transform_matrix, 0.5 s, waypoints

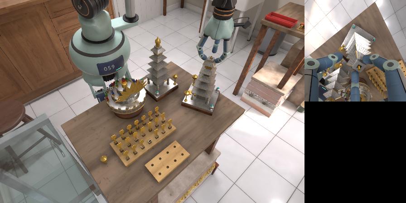R 468 271 238, -2 2 -100, 56 -83 -3, 44, tips 0 -38 146, 22 13 147, -23 13 147. Base. Camera 856 -201 655, -57 31 -76, 51 86 -3
matrix: 0.830 0.557 -0.018 0.468 0.557 -0.830 0.022 0.271 -0.003 -0.029 -1.000 0.238; gripper: 0.044; thumb: 0.000 -0.038 0.146; index: 0.022 0.013 0.147; middle: -0.023 0.013 0.147
base: 0.000 0.000 0.000

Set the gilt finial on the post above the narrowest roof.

matrix: 0.830 0.557 -0.018 0.468 0.557 -0.830 0.022 0.271 -0.003 -0.029 -1.000 0.256; thumb: 0.000 -0.038 0.147; index: 0.022 0.013 0.146
